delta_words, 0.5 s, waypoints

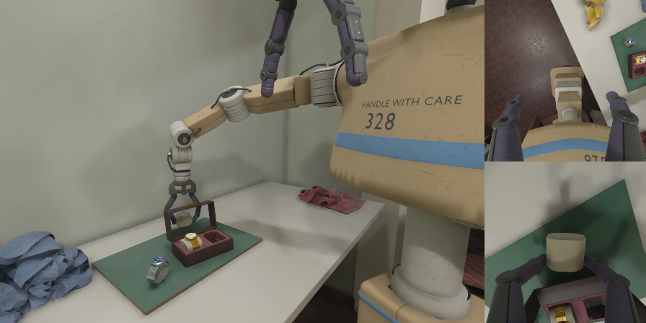R -208 362 857, 0 100 0, 94 0 33, 51, tips 0 -34 146, 0 33 146. L 66 -38 296, 0 100 0, -43 0 91, 126, tips 0 75 146, 0 -74 147. Base. Camera 428, 0 18 98, 100 0 0

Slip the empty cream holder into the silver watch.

R right 6 up 107 near 31 ccw 25 tipleft 1 close 15t500518496i500474493 L right 0 tipaway 0 B500500500
